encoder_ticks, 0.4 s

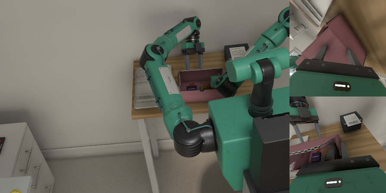R joints 114 4 -111 126 52 -103 136, 500 13 120, 87 -15 -47, -20 -98 -5, 20. L joints 105 12 -117 58 137 -114 73, 614 119 102, -65 11 -75, 35 -83 -43, 69. Torso joints 478. Base. Camera -843 372 1347, 73 0 -69, -12 -98 -13
3346,2092,787,3486,2642,878,3594,20,3237,2184,714,2706,3602,754,2877,69,478,0,0,2048

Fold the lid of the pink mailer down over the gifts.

3435,2071,804,3513,2753,920,3632,20,3235,2184,711,2710,3599,758,2880,70,478,0,0,2048
